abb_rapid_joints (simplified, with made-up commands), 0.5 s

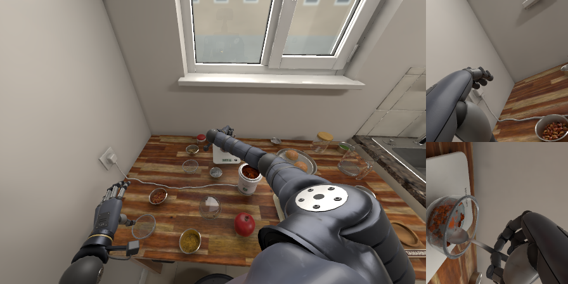R joints 42 39 -40 63 -10 -82 24, 592 -564 109, -36 -73 -58, 90 -44 0, 0, tips 18 35 106, 19 54 108, 7 44 65, -10 42 58, -21 41 52. L joints 0 20 -28 124 2 -37 24, 496 44 174, 54 -37 -76, -73 24 -64, 96, tips 15 23 117, 21 -117 117, 4 -117 118, -13 -118 115, -27 -112 97. Torso joints 823. Base. Head -37 41. Camera 117 -51 682, 60 -45 -66, -60 -80 0
T_ROB_R: MoveAbsJ [41.6,38.6,-40.5,63.1,-10.5,-81.6,24.4], v10, fine, tool0;
T_ROB_R: g_MoveTo 0.0;
T_ROB_R: Set_thumb [18.3,35.1,106.3];
T_ROB_R: Set_index [18.8,53.6,108.0];
T_ROB_R: Set_middle [6.9,44.2,64.8];
T_ROB_R: Set_ring [-9.9,42.0,57.9];
T_ROB_R: Set_little [-21.3,41.1,52.3];
T_ROB_L: MoveAbsJ [-0.3,19.8,-28.3,124.2,1.8,-37.4,24.2], v10, fine, tool0;
T_ROB_L: g_MoveTo 96.0;
T_ROB_L: Set_thumb [15.3,23.1,117.1];
T_ROB_L: Set_index [21.1,-116.8,117.4];
T_ROB_L: Set_middle [3.7,-117.1,118.5];
T_ROB_L: Set_ring [-12.8,-117.9,114.9];
T_ROB_L: Set_little [-27.3,-111.6,97.0];
Set_torso [822.5];
Set_base [0.0,0.0,0.0];
Set_head [-36.7,41.1];

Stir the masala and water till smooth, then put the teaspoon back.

T_ROB_R: MoveAbsJ [46.1,33.9,-41.4,55.1,-12.3,-79.3,24.0], v80, fine, tool0;
T_ROB_R: Set_thumb [18.8,39.5,104.2];
T_ROB_R: Set_index [19.8,48.8,105.1];
T_ROB_R: Set_middle [6.8,44.2,64.7];
T_ROB_R: Set_ring [-9.7,42.4,58.7];
T_ROB_R: Set_little [-20.9,41.2,52.1];
T_ROB_L: MoveAbsJ [-0.3,19.7,-28.3,124.2,1.7,-37.4,24.2], v10, fine, tool0;
T_ROB_L: Set_thumb [14.7,23.3,117.1];
T_ROB_L: Set_index [20.7,-117.5,116.9];
T_ROB_L: Set_middle [3.8,-117.2,118.4];
T_ROB_L: Set_little [-28.3,-114.0,95.4];
